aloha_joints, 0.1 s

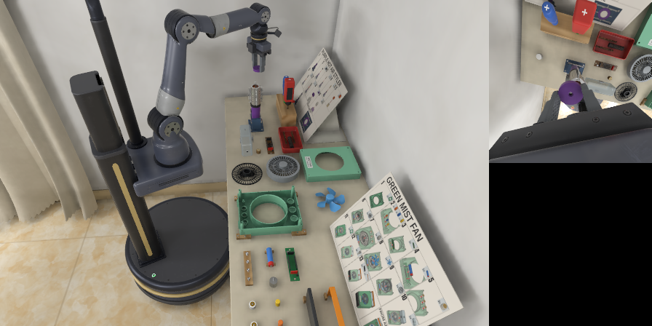R joints -11 26 65 1 90 2, 518 93 1062, -1 1 -100, 16 -99 -1, 42. Torso joints 425. Base. Camera -102 -1125 1764, 29 67 -68, 90 -43 -3
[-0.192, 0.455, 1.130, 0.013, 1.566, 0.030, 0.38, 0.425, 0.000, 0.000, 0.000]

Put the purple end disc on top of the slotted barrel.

[-0.174, 0.489, 1.152, 0.009, 1.506, 0.007, 0.34, 0.425, 0.000, 0.000, 0.000]
